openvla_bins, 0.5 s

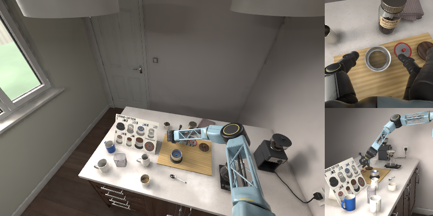R 178 269 1329, 37 20 91, 85 33 -42, 112, tips 0 -69 176, 30 124 157, 0 66 178, -30 125 157. Base. Camera 1148, 0 -77 -64

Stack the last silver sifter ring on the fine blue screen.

128 150 149 128 128 128 164 128 133 128 128 128 129 128 119 128 128 128 128 128 128 128
